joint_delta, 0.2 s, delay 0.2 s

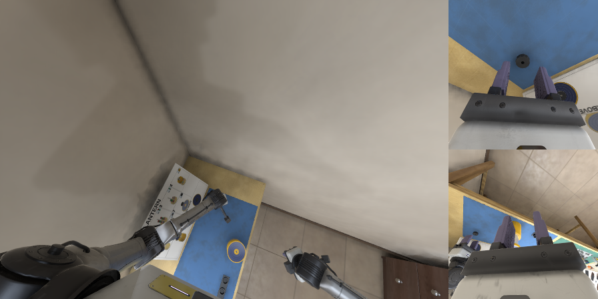R joints 17 62 -84 122 26 -63 -56, 188 -285 209, -1 1 -100, -76 -65 0, 36. L joints -2 5 -34 74 4 -70 73, 302 90 57, -1 0 -100, -65 76 0, 46. Torso joints 690. Base. Camera 216 21 1014, 39 15 -91, 35 -94 0

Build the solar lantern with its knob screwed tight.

L503497499487499510499500
